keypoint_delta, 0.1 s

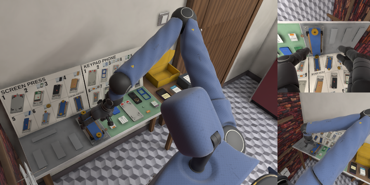R -151 898 712, -41 89 20, -79 -23 -57, 89, tips 0 -57 177, 15 55 178, -15 55 178. Base. Camera 1057, 6 69 73, 100 -9 0

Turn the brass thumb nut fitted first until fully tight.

R502495497487494513488489499t500500500i500500500m500500500 B500500500
